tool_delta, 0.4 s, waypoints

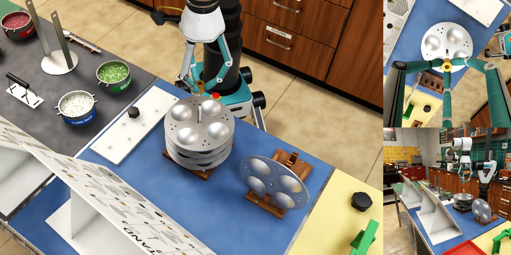R 17 629 608, -1 100 0, 57 0 82, 15, tips 0 -14 199, 12 7 199, -12 7 199. Base. Camera 879, 0 79 62, 100 0 0

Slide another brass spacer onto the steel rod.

R499501558500500500485t500506498i490494496m509494497 B500500500
